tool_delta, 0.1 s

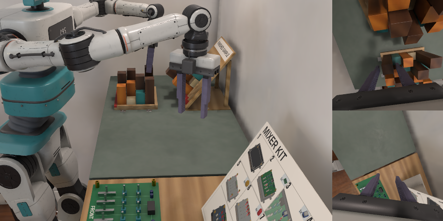R 77 446 972, 0 100 0, 87 0 -49, 58. L -77 550 1674, -12 99 0, 7 0 -100, 58. Camera 675, 0 42 91, 100 -1 0

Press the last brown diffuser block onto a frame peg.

R500500500 L497499489500500500500
